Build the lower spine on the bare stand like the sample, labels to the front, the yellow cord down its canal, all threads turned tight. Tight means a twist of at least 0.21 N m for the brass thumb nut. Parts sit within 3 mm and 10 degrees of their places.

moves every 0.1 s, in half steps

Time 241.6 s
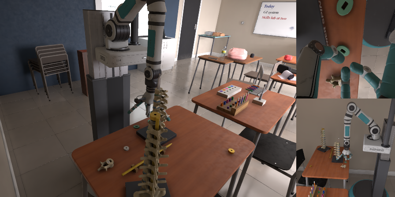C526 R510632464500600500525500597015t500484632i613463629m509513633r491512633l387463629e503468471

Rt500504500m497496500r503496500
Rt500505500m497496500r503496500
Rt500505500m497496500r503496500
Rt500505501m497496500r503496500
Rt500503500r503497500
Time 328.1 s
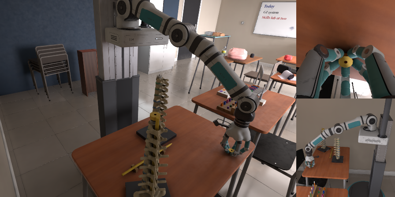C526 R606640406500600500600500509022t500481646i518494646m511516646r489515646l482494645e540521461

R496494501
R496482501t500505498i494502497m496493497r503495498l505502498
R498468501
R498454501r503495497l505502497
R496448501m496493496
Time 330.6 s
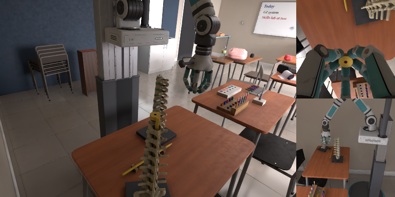C526 R553570424500600499539501592022t500481646i518494646m512516646r489515645l482494646e511428473

R397434533503454501500
R399432532500454500500
R399432532500452500500
R403436531501456502500
R412444528501460502500
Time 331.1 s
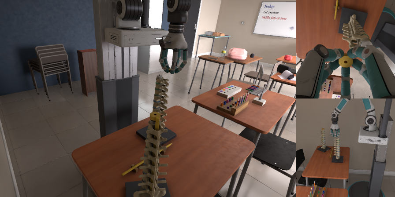C526 R526552432501600500496501600022t500481646i518494646m512516646r489515645l482494646e491413490

R437470519501470502500r505492496
R462494511501482502500
R482504502501492502500
hold
hold
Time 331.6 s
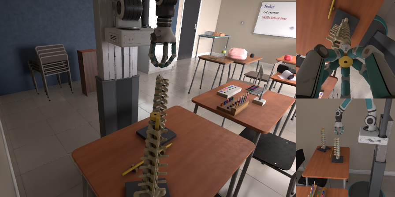C526 R517549435500600500481500598022t500481646i518494646m512516646r489515646l482494646e485411496

hold
R496508501
R496518501
R498522501
R497522499
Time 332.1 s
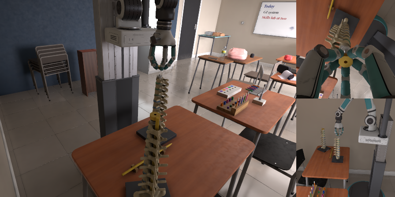C526 R517552435500600500481500598022t500481646i518494646m512516646r489515646l482494646e487411493

R496520501
R496518501
R498516501
R498512501
R498506501
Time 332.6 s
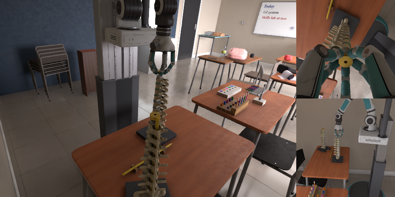C526 R517557435500600500481500598022t500481646i518494646m512516646r489515646l482494646e489413489

hold
hold
hold
R498500501
R497502499500508500500
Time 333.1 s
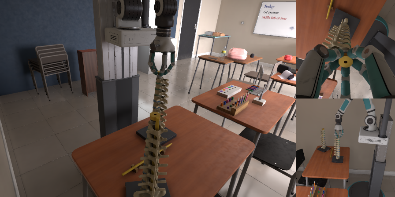C526 R517558435500600500481500598022t500481646i518494646m512516646r489515646l482494646e489413489

R497502499500542500500
R497500499500580500500
R497498499499600498500
R497498499500604500500
R497498499500604500500
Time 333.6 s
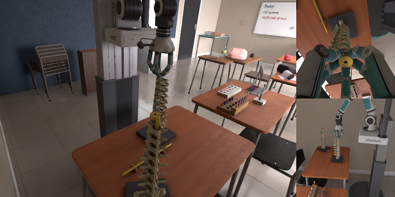C526 R517558435500600500556500583022t500481646i518494646m512516646r489515646l482494646e489413488

R497498499500604500500
R496498499500604500500
R496498499500604500500
R497498499500604500500i491503496m493490494r504491495l508502496
R497498499500604500500
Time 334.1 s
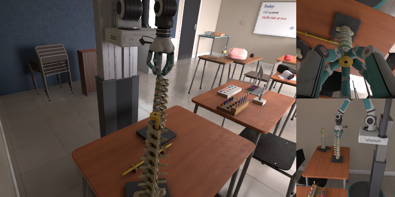C526 R517558435500600500600500501022t500481646i518494646m512516646r489515646l482494646e489413488

R496498499500604500500
R496498499500604500500
R496498499500604500500
R496498499500604500500
R498498501500604500500
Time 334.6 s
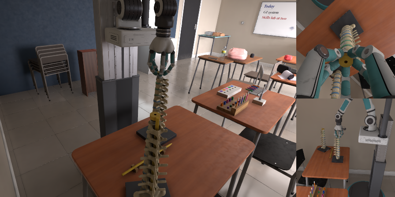C526 R516558435500600500558500418022t500481646i519494646m512516646r489515646l482494646e489413488

R498498501500604500500
R496498499500604500500t501509495i491504495
R497498499500604500500
R498498501500604500500
R498498501500604500500
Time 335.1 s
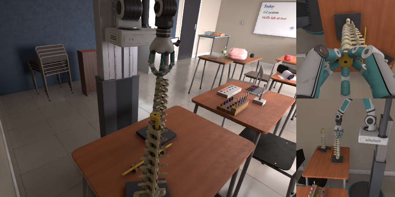C526 R516558435500600501465500406022t500481646i518494646m511516646r489514646l482494646e489413488

R497498499500604500500
R497498499498604501500
R498498501498602501500
R498498501499602498500
R497498499499604498500
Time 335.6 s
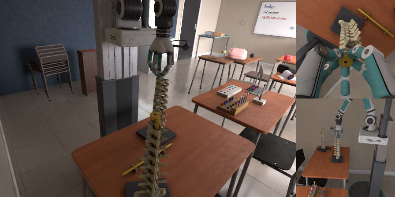C526 R516558435500600500403500475022t500481646i518494646m511516646r489514646l482494646e489413488

R497498499500604500500
R498498501500604500500t501509496i491502496
R497498499500604500500
R497498499500604500500
R497498499500594500500
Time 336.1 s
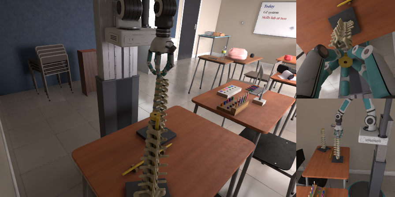C526 R516559435500600500424500565022t500481646i518494646m511516646r488515646l482494646e489413488

R497498499500556500500
R497498499500520500500
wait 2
Rt500506497i494501497m496492496r504495497l506502497
Rt500502499i498500499m499498499r501498499l502501499
Rt500499500i501500500m500501500r499500500l499500500
hold
Rt500499500i501500500m501500500r499500500
Rt500499500i501499500m501500500r500501500l499499500
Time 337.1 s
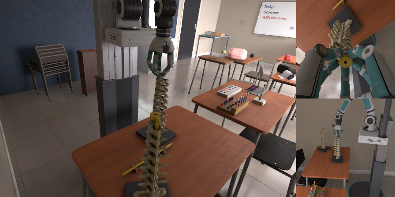C526 R516558435500600500436500576026t500479646i519494646m512518646r487516646l480493646e489413488

Rt500496500i503499500m502502500r498502500l497499500
Rt500495500i505498500m503504500r497504500l495498500
Rr497505500
Rm502502500r499503500
Rt500499500
Ri501499500
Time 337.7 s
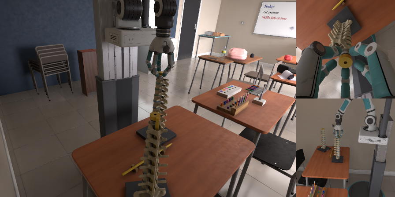C526 R516558435500600500435500576036t500474646i524492646m515521646r484521646l475492646e489413488

R496500501500490500500
R496500501500452500500
R498498501500414500500
R498498501500398500500
R498498501500396500500
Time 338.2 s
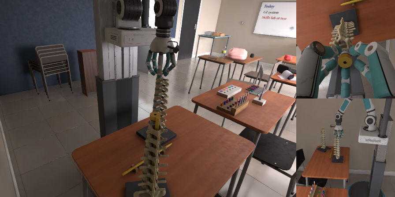C526 R516558435500600500406500533036t500474646i525491646m515521646r484521646l475492646e489413488

R498498501500396500500
R498498501499394498500
R498498501499394498500
R496500501500396500500
R496500501500396500500
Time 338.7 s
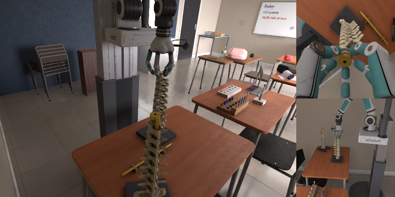C526 R516558435500600500420500440036t500474646i525491646m515521646r484521646l475492646e489413488

R498498501500394500500
R498498501500394500500
R498498501500396500500
R498498501500396500500
R498498501500394500500
